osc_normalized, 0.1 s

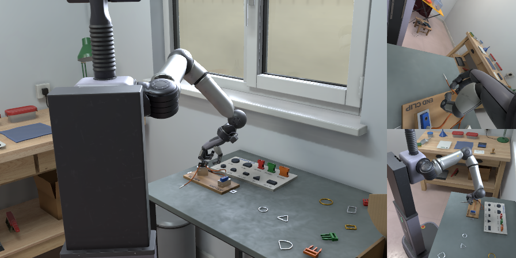R 309 -324 100, -7 2 -100, 23 97 0, 5, tips 15 26 89, 15 52 91, 5 36 61, -8 34 55. Base. Camera -1234 -214 742, 95 -3 -31, -4 -100 -2

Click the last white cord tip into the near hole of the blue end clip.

[0.044, 0.121, -0.042, 0.027, 0.045, -0.092, 0.76, 0.000, 0.000, 0.000, 0.000, 0.000, 0.000, 0.000, 0.000, 0.000, 0.000, 0.000, 0.000, 0.000, 0.000, 0.000]
